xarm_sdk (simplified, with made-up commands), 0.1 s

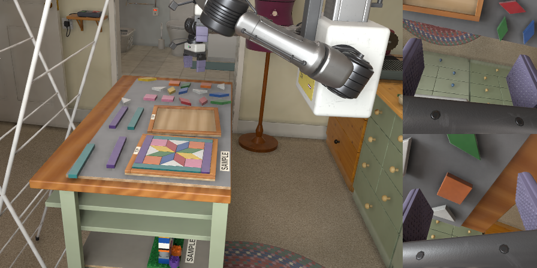R 470 -429 953, -1 6 -100, 55 -84 -6, 94. L 440 -87 1155, 0 0 -100, 0 -100 0, 94. Base. Camera 431 1311 1419, 0 -91 -41, -100 -2 5
right.set_servo_cartesian([470.2, -428.7, 953.0, -176.6, -1.4, 33.0])
right.set_gripper_position(850)
left.set_servo_cartesian([440.3, -87.2, 1155.3, -179.9, 0.1, 0.0])
left.set_gripper_position(850)
base.move(0.0, 0.0, 0.0)

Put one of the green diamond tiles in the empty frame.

right.set_servo_cartesian([486.6, -413.7, 953.1, -179.0, -0.6, 37.1])
left.set_servo_cartesian([440.2, -87.5, 1156.3, -180.0, 0.0, 0.0])
